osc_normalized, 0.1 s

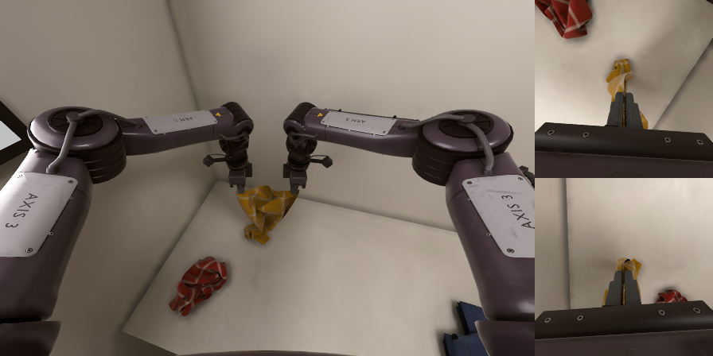R 586 -95 1112, 1 1 -100, -100 2 -1, 2. L 590 94 1112, 0 0 -100, 100 2 0, 2. Base. Head 0 46. Camera 140 -2 1638, 69 0 -72, 0 -100 0

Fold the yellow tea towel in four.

[-0.003, -0.006, 0.002, -0.006, -0.001, 0.004, 0.94, 0.000, -0.003, 0.000, 0.002, -0.001, -0.009, 0.94, 0.000, 0.000, 0.000, 0.000, 0.000]
